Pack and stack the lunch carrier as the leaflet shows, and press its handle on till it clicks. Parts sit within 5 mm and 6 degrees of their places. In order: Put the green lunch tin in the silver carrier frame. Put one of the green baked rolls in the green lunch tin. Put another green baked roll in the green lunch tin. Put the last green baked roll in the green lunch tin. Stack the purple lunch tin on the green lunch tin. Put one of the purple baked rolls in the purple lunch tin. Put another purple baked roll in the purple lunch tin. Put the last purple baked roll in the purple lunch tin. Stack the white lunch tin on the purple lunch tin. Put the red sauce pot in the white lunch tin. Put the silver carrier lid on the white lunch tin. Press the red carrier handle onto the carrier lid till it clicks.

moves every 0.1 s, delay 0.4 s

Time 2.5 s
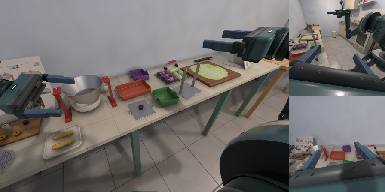C538 R553521348436508576576492564110e601588290 L445553318598516512509522403110e391582246 E475538

hold
R500498500 L500498500
R500493500e500493500 L500493500e500493500
R500486500e499486500 L500486500e500485500
R500479500e500479500 L500479500e500479500
R500475500e502474502 L500475500e500477501
R500474500e503474502 L500474500e500476501
R500475500e502475501 L500475500e500477501
R500477500e500478500 L500477500e500478500
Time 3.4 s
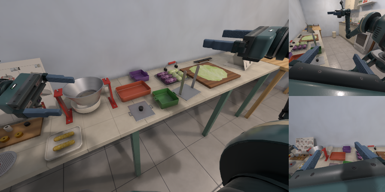C538 R553520348436508576576492564110e602589290 L445552318598516512509522403110e391582246 E475538

R500479500e499479500 L500478500e500478500
R500480500e499480500 L500480500e500479499
R500480500e500480499 L500480500e500479499
R500479500e500479500 L500479500e500479500
R500479500e500479500 L500479500e500479500
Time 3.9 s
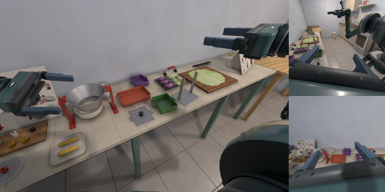C538 R553519348436508576576492564110e603587291 L445551318598516512509522403110e391582247 E475538

R500479500e500479500 L500479500e500479500
R500479500e500479500 L500479500e500479500
R500482500e498483498 L500483500e500481499
R500489500e496489497 L500489500e501485498
R500496500
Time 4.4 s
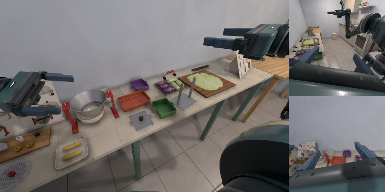C538 R553519348436508576576492564110e603588291 L445551318598516512509522403110e391582247 E475538

hold
L500500500
hold
hold
R500508507497501499460
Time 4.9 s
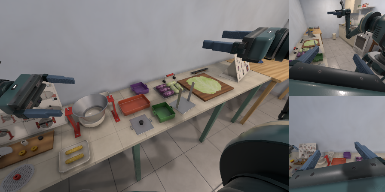C538 R553521348436508576576492564110e601588290 L445553318598516512509522403110e391581246 E475538

R500518514494503497460
R499534519492504496460
R499547521492504496460
R500556521492505496460
R500557521491505496460
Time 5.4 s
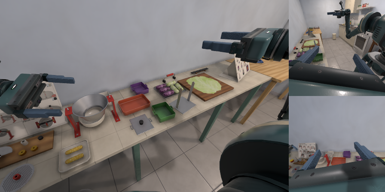C538 R553524351438513577577493563098e602588289 L445553318598516512509522403110e391581246 E475538

R500556520491505496460
R500556520491504496500
R500556520492504496500
R500556520492505496500
R500556520491505496500
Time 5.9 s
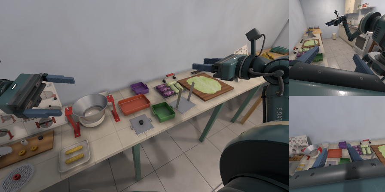C538 R553552362445529579582496558053e597598279 L445553318598516512509522403110e391581246 E475538

R500556520491505496500
R500556520491504496500
R500555519491504496500
R501555519492505496500
R501556520492505496500
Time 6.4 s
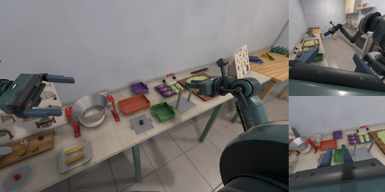C538 R553581372454545577586499552031e593603273 L445553318598516512509522403110e391581246 E475538

R500556520491504496500e485506508
R500555519491504496500e484506511
R500555519492505496500
R501553519492505496500
R500544515493504497500
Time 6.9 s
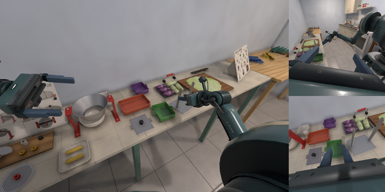C538 R553608381463558573589500546031e590605274 L445553318598516512509522403110e391581246 E475538

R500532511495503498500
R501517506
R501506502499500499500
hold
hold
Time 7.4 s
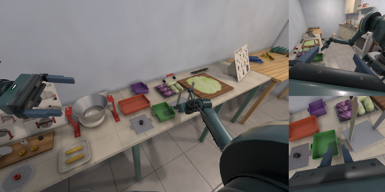C538 R552634390472570566592500539031e582607280 L445553318598516512509522403110e391581246 E475538

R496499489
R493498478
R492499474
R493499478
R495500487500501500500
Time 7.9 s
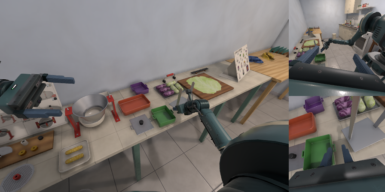C538 R552637390473571565592500539031e581608281 L445553318598516512509522403110e391581246 E475538

hold
hold
hold
R499510504
R498520508
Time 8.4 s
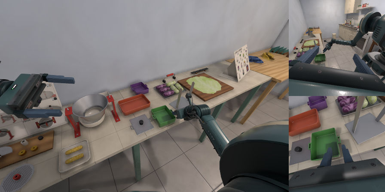C538 R549636381473571565593500538031e582610273 L445553318598516512509522403110e391581246 E475538

R497526510e490503505
R497524510e489503506
R497521509e491502506
R497518507e493501506
R498511504e496501503
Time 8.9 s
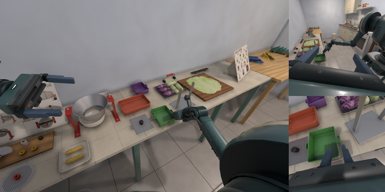C538 R548643383473571565592500538031e579611275 L445553318598516512509522403110e391581246 E475538

Re499501501
hold
R501499500500500500469
hold
hold
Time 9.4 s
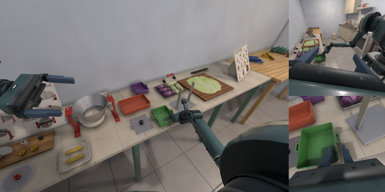C538 R547651386473571565592500538031e576611277 L445553318598516512509522403110e391581246 E475538

R500500500
hold
hold
hold
hold
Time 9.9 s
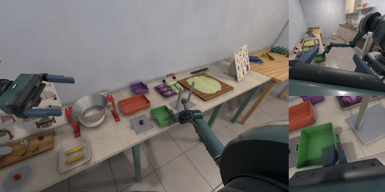C538 R547650386473571565592500538003e576611277 L445553318598516512509522403110e391581246 E475538

R500488500
R499475499500499500500
R499462498
R498457495500498501500
R497453492500497501500e510494502
R496452488500495501500e510494502
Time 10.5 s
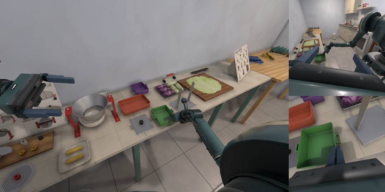C538 R547646386473571565592499539002e577611277 L445553318598516512509522403110e391581246 E475538

R495452485501494501500
R495452484501494500500
R495452483500494500500
R494452483500494501500
R495452484500494501500
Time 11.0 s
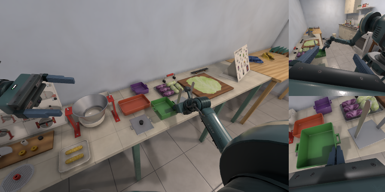C538 R546625382469571563590500544002e582608278 L445553318598516512509522403110e391581246 E475538

R495454485500494501500e508489515
R496462488500495500500
R497473491500497500500
R498486495
R500495498500499501500
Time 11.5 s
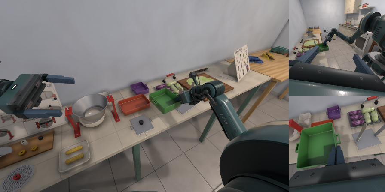C538 R544600374463571560585500553002e589603282 L445553318598516512509522403110e391582246 E475538

R500499500
hold
hold
B501498500
B502494501
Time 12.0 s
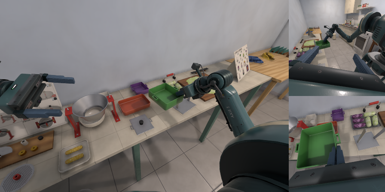C538 R542591370460571558582500557002e591599287 L445553318598516512509522403110e391581246 E475538

B503489501
B505485501
B506481501
R500500500500500501500 B507477502
B508473503
B510470503
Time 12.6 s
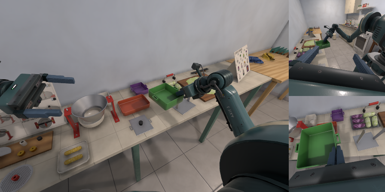C538 R543591370460571558582500557002e592599288 L445553318598516512509522403110e392581247 E475538

B511467503
B511465502
B512463503
R500499500 B512462503
B513460504
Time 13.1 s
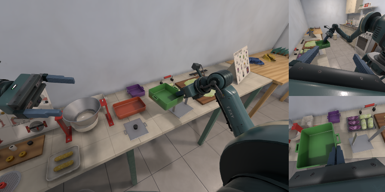C538 R542591370460571558582500557002e592599288 L445553318598516512509522403110e392581247 E475538

B512460503
B513460503
B512461503
B512463503
B511465503
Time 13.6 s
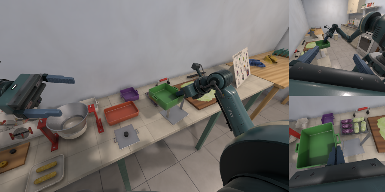C538 R542591370460571558582500557002e593599289 L445553318598516512509522403110e392581247 E475538

B511467503
B510469503
B509472502
B508475502
B507479502
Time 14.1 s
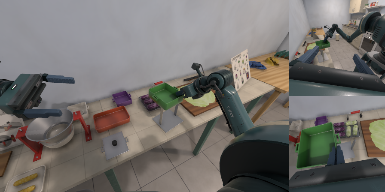C538 R542591370460571558582500557002e592599288 L445553318598516512509522403110e392581247 E475538

B505483502
B504488501
B502492500
hold
hold
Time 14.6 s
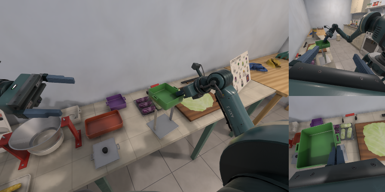C538 R542591370460571558582500557002e591599287 L445553318598516512509522403110e391581246 E475538

hold
hold
hold
hold
hold
